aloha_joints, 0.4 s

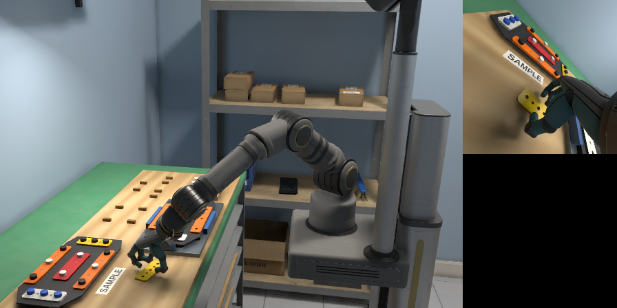R joints -54 45 -9 75 -36 49 85, 496 352 18, 0 0 -100, 96 -27 0, 23, tips 14 15 90, 14 65 91, 5 36 62. Torso joints 496. Base. Camera 155 1283 608, 15 -94 -30, -99 -16 1
[-0.946, 0.786, -0.164, 1.305, -0.624, 0.858, 1.488, 0.29, 0.014, 0.015, 0.090, 0.014, 0.065, 0.091, 0.005, 0.036, 0.062, 0.496, 0.000, 0.000, 0.000]

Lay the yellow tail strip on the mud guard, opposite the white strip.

[-0.947, 0.798, -0.167, 1.305, -0.627, 0.845, 1.497, 0.26, 0.014, 0.017, 0.090, 0.014, 0.062, 0.091, 0.005, 0.036, 0.062, 0.496, 0.000, 0.000, 0.000]
